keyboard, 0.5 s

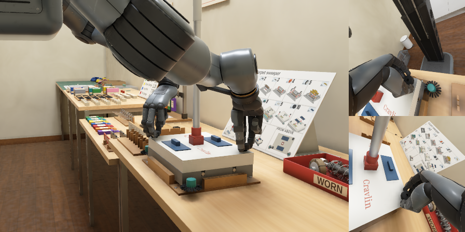R 171 213 868, 1 100 -2, 44 1 90, 25, tips 16 27 124, 25 68 125, 6 69 124, -13 42 56. L -58 211 1024, -1 100 1, 42 0 91, 27, tips 17 -25 123, 25 -68 125, 6 -68 124, -14 -43 57. Base. Camera 1130, 0 16 99, 100 0 0

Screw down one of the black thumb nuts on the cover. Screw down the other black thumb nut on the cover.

R> d1 s1 q51 z11 thumb 0 -6 0 index 1 5 0 middle 0 4 0 ring 0 -1 9 L> a2 f1 s1 q51 z7 thumb 0 5 0 index 0 -3 0 middle 0 -3 0 ring 0 1 2
